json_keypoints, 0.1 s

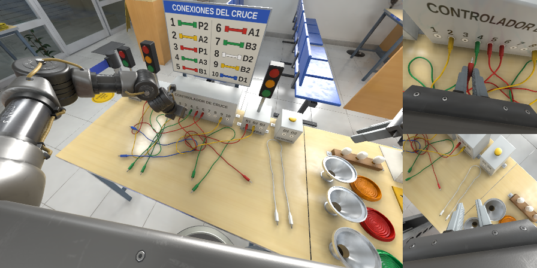R 441 -374 298, 30 30 -91, 71 -71 0, 26. L 652 200 85, 53 -17 -83, -30 -95 1, 12. Base. Camera 125 13 617, 62 10 -78, 16 -99 0
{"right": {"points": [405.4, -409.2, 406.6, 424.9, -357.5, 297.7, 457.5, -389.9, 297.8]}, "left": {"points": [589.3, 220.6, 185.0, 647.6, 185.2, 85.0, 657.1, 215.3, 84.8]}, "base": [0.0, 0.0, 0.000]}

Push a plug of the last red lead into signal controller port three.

{"right": {"points": [405.6, -409.7, 406.2, 425.1, -357.9, 297.3, 457.6, -390.3, 297.4]}, "left": {"points": [617.3, 224.6, 166.8, 679.9, 200.6, 66.8, 684.0, 220.2, 66.7]}}
